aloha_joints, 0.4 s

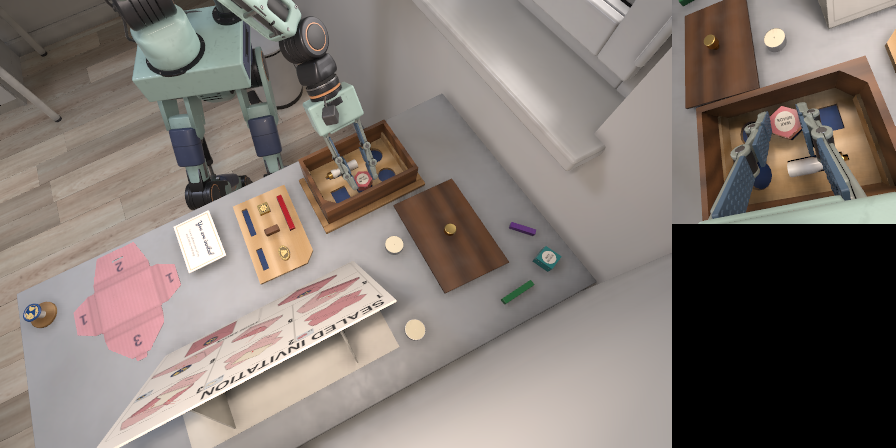R joints -23 33 39 122 81 -34 121, 407 408 61, 52 27 -81, 35 -93 -8, 35. Torso joints 268. Base. Camera 810 380 748, -39 -5 -92, 10 99 -9
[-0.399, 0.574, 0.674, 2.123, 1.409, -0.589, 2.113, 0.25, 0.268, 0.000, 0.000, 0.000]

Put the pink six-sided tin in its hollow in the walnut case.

[-0.406, 0.591, 0.669, 2.123, 1.384, -0.597, 2.136, 0.21, 0.268, 0.000, 0.000, 0.000]
